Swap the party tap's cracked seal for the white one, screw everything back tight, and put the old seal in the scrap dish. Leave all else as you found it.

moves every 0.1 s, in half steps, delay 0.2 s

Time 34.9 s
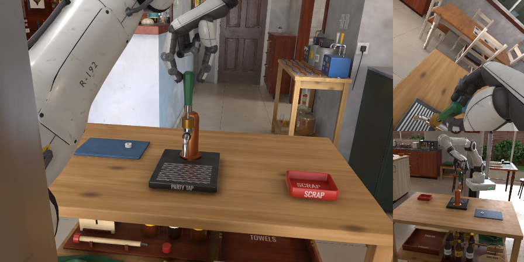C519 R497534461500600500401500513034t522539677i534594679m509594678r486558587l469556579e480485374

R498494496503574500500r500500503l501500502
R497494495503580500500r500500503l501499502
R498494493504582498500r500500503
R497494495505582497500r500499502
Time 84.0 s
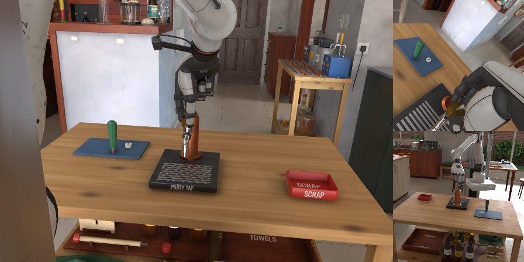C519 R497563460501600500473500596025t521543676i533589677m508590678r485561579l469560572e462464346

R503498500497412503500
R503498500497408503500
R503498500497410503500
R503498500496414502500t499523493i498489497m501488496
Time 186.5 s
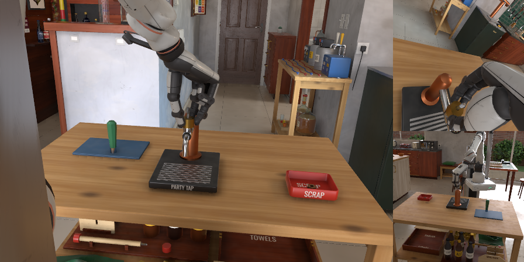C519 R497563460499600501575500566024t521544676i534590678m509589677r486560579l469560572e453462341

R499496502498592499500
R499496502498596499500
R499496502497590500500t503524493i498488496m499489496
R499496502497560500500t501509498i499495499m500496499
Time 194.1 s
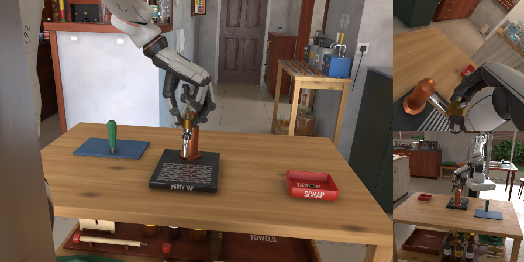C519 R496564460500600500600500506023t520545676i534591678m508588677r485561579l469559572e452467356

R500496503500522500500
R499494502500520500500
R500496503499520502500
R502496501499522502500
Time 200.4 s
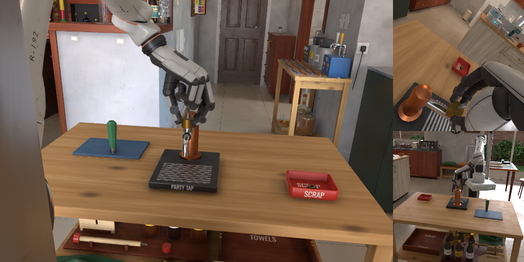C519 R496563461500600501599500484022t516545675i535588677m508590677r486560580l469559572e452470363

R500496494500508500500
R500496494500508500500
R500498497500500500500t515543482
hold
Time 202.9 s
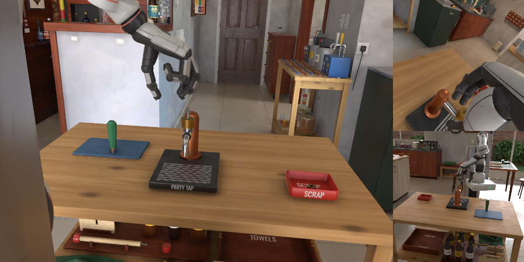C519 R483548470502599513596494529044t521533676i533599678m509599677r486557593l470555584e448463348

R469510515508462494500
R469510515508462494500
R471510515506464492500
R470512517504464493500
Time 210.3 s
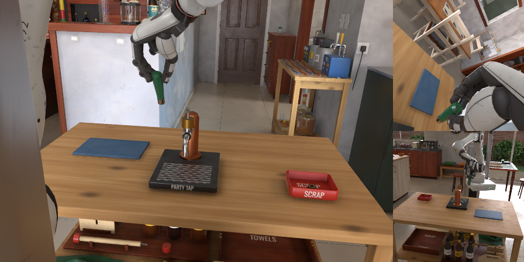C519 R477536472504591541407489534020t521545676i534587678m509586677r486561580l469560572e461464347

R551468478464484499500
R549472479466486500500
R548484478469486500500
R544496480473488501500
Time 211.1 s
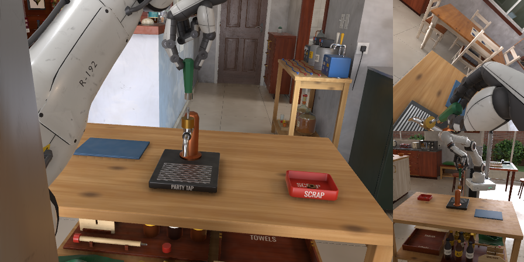C519 R497526461500600502401499513020t521545676i534587678m509586677r486561580l469560572e480485374

hold
R500500497
hold
hold
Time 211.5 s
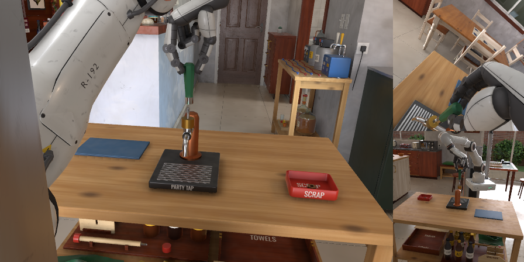C519 R497529461500600500401500513020t521545676i534587678m509586677r486561580l469560572e480486375

hold
hold
R497498497
R495498496
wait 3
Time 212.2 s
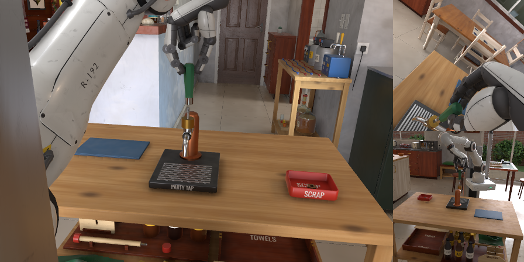C519 R497529461500600500401500513020t521545676i534587678m509586677r486561580l469560572e480486374

hold
R498504496
R497508495
R495508496
R497508497
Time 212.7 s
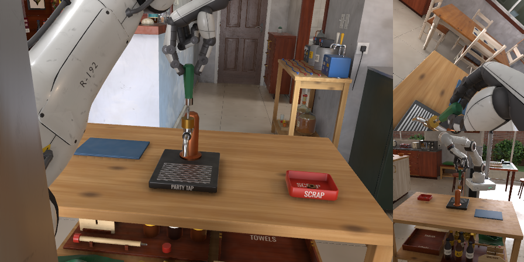C519 R497530461500600500401500513020t521545676i534587678m509586677r486561580l469560572e480485374

R500510497
R500508497
R500508497
R497508497
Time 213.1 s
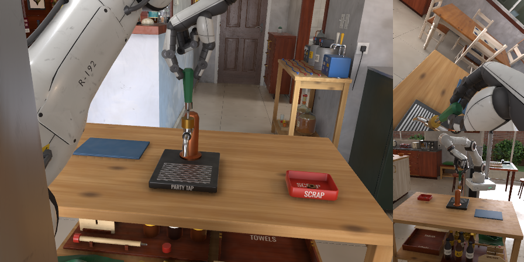C519 R497532461500600500401500513020t521545676i534587678m509586677r486561580l469560572e479484373

hold
hold
R498500496500528500500t504528490m499489495
R498500496500556500500
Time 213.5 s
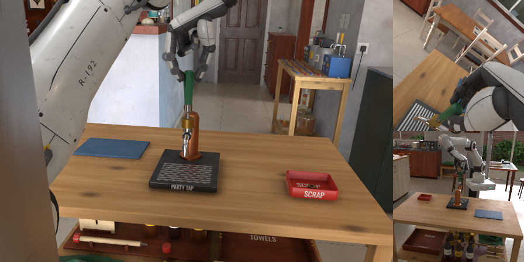C519 R497533461500600500401500513020t520544676i533586678m509585677r486561580l469560572e479484373

R497500495500568500500t504529490i498486495
R497500497503576500500
R495500496503582500500
R495500496501582498500
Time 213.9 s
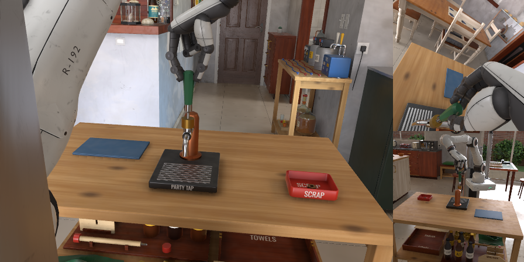C519 R497534461500600499414500551020t520544676i534586678m508585677r486561580l469560572e475476364

R495500496503582497500
R495500496503576497500
R494500498503570497500
R496500499503566497500
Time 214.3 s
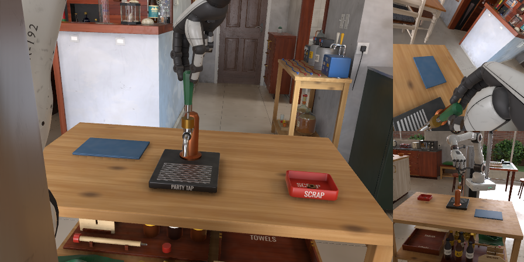C519 R497534460499600499459501591020t520544676i534586678m508585677r486561580l469560572e464465347

R494500498503560497500
R496500499501556498500
R494500500501554498500
R494500500500552497500
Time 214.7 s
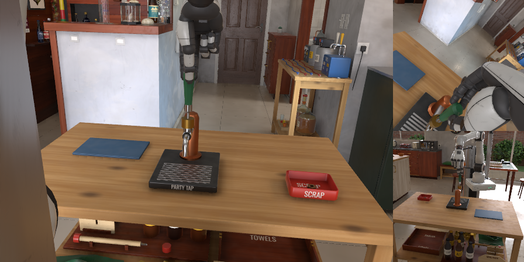C519 R497534460499600500506500600020t520544676i534586678m508585677r486561580l469560572e456461336

R494500500500552497500
R494500500498552499500
R494500500498556499500
R494500500498558499500
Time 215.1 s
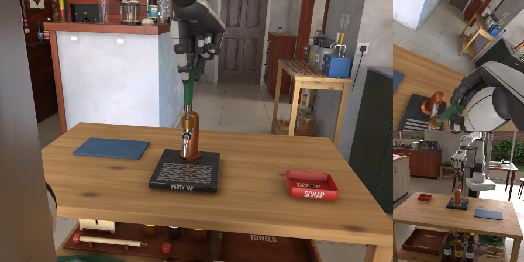C519 R497534460499600500544500590020t520545676i534586678m508585677r486561580l469560572e452460332

R496500502498564499500
R496500502498574499500t507529490m500488495
R496500502497580497500
R496502502497584497500
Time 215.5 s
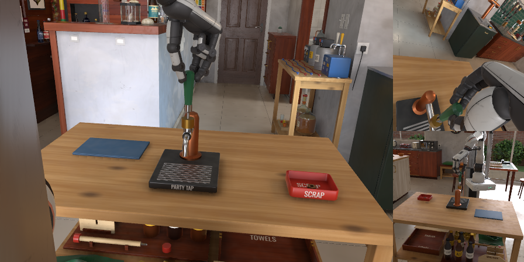C519 R497534460499600501580500560020t520545676i534586678m508586677r486561580l469560572e451460335

R497502503498588499500
R499502502497586500500
R499502502497586500500
R500502503497578500500
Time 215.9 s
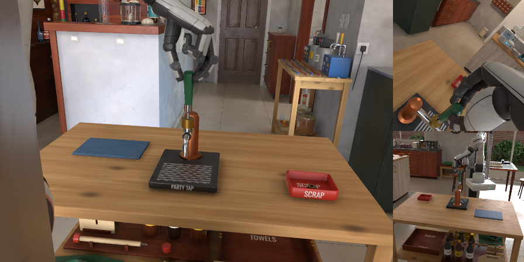C519 R497534460500600502600500500020t521545676i534586678m509585677r486561580l469560572e451464350

R502502501496570502500
R502502501496566502500t505525492i498487496m499490496
R500502500497544500500t502511498i499495499m500496499
R500502500499520502500t500499500i500501500m500501500
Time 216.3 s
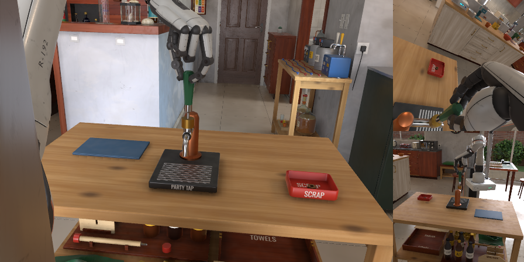C519 R497534460500600501584500446020t521545676i534586678m509585677r486561580l469560572e453474369

hold
Rt500498500i500502500m500501500
Rt501498500i500502500m500502500
Rt501496500i500505500m500505500r500500501l500500501
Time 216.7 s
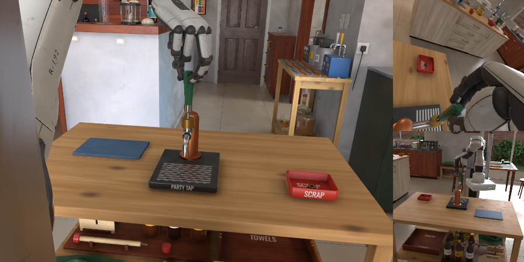C519 R497534461500600500575500434024t520543676i534588678m509588678r486561580l469560572e455480377

Rt501496500i499505500m500506500r500498506l500500504
Rt500498500r500498505l501497507
R501498496500480500500r500498509l502495506
R500498497500454500500l501497505
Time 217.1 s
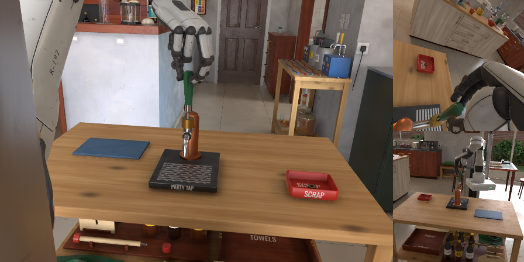C519 R497534461499600500575500434033t521539676i534593678m509593678r486559583l468559575e455481377

R498494496503438500500r500499507l501498504
R497494497503428500500r500500503
R495496496503422500500r500500502l501500502
R495496496503418500500r500500501l500501502
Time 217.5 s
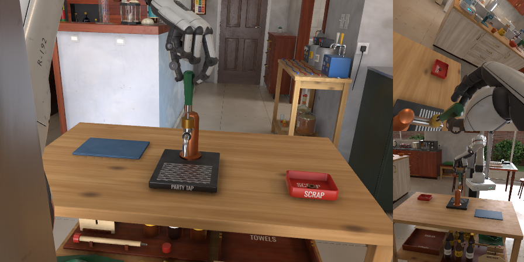C519 R497534461499600499594500465034t521538676i534594678m509594678r486557592l470555582e453473368

R498496496503414500500
R500494494503412500500
R500496494504414501500
R500494494504418501500
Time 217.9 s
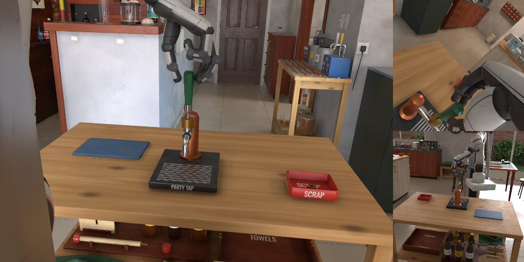C519 R497535460500600498596501527034t521539676i534594678m509594678r486558593l470555585e451464349

R501496496504426501500
R503496497504434501500
R503496497504442501500
R503496497504446501500
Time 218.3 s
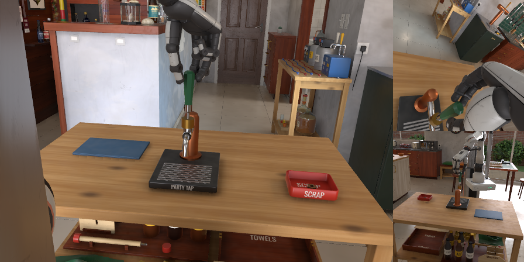C519 R496534460500600498564501576034t521539676i534594678m509594678r486558593l470556585e451460335

R503496497504448501500
R504498498502448501500
R503498500502450501500
R501498498502448501500
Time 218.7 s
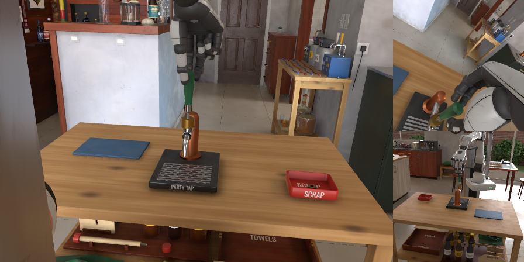C519 R497534460501600500528500596034t521539676i534594678m509594678r486558593l470556585e452460332

R501498498500446503500
R501498498500440503500
R503500500500436503500
R503498500500430503500
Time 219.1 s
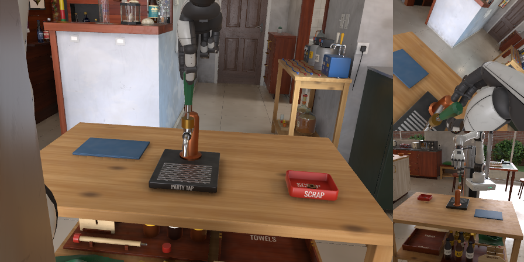C519 R497534460501600499487501599034t521539676i534594678m509594678r486558593l470556585e456461337

R500500500500424503500
R500500500500420503500
R500500500497418503500
R502500501497420503500t500501500i500498500m500498500
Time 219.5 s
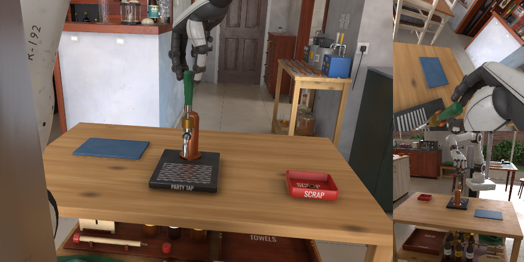C519 R497534460501600501437500578034t521539676i534594678m509594678r486558593l470556585e465466348

R499500502497424503500t500504500i500495500m500495500
R498500499497432503500i500495500
R497500500496448502500t500504500i500495500m500495500
R497500500496476502500t500503500i500500499m500495500
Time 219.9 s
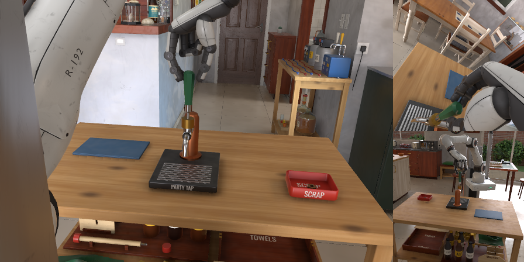C519 R497534461500600502405500530029t521541676i534591678m509591678r486558593l470556585e476477365

Rt500503500i500500499m500495500
Rt500499500m500495500
Rt501507498i499494499m500497498r500500499l501500499
R500498497500512500500t502515496i499491498m500494496r500500496l501500496
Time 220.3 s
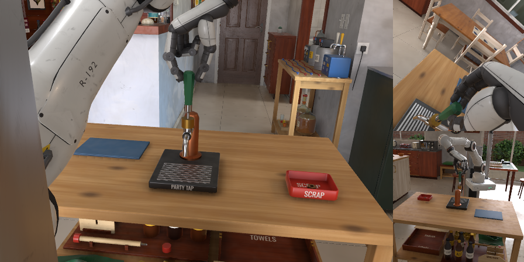C519 R497534461500600500401500513024t521543677i534590678m509587678r486558593l470556585e480485374

R501498496500536500500t502521494i498489498m500492496
R500498494500558500500t503522493i498489497m500491496r500500496l501501496
R500496494501572498500t503524492i498487496m499489495r500500496l501501496
R498496493503578497500t504527491i498486495m499488495r500500496
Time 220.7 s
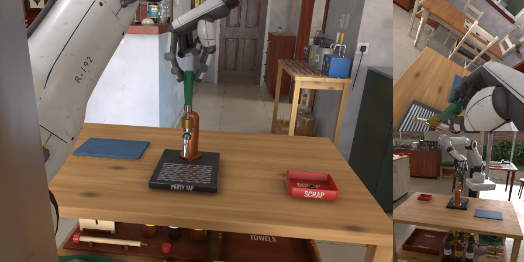C519 R497534461499600499405500531020t521546676i534588678m509586677r486557590l470556581e479482370

R498496493503582497500r500501496l500501497
R497496495504582498500r500501496l500501497
R497496495504580498500r499501496l500501497
R497496495503574497500
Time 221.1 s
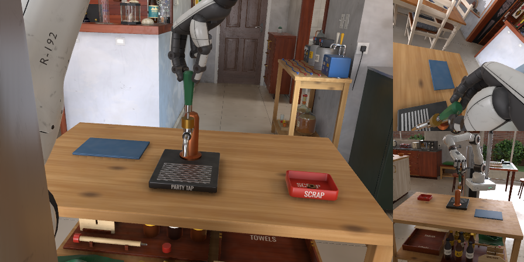C519 R497534461499600498438501578019t520546676i534588678m508585677r486558585l470557577e469469354

R495496496503568497500r499501497l500501498
R495496496503562497500
R494496498503560497500
R496496499503556497500i497485496r500502499l500501499
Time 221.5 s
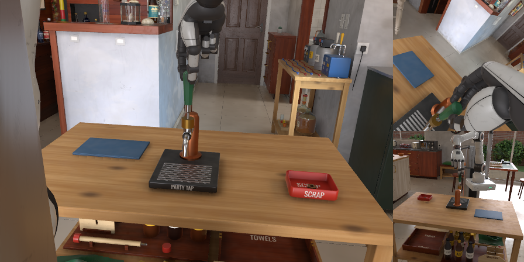C519 R497534460499600499488501599019t520546676i534588678m508585677r486559581l469559574e459462340

R496496499500552497500
R496496499500550497500
R496496499500550497500
R494496500500552497500
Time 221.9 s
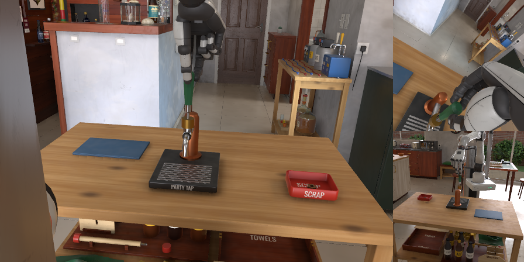C519 R497534460499600500529501596019t520546676i534588678m508585677r486560580l469560572e453460333

R494498500498556499500
R494498500498560499500
R494498500498568499500
R494498500498574499500
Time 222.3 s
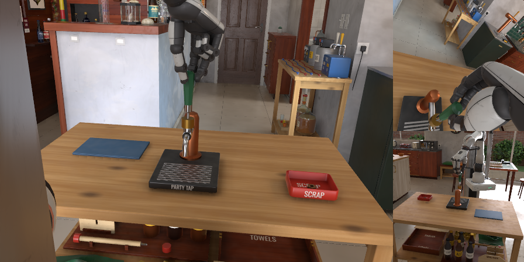C519 R497534460499600500565501576019t520546676i534588678m508585677r486560580l469560572e451460333

R496498502497578497500
R496498502497584497500
R496498502498588499500
R497498503497586500500
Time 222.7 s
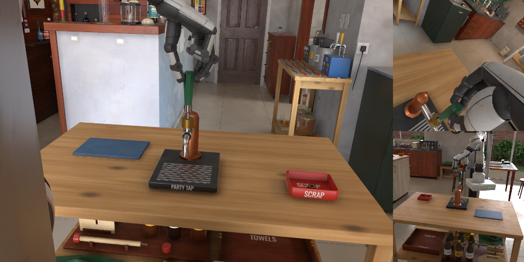C519 R497534460499600501596500529019t520546676i534588678m508585677r486560580l469560572e451462341

R497498503497584500500
R499498502497576500500
R500498500497568500500t506527491i497485495m500490496r500501499
R502498501496562502500t504520494i498488496m500492497
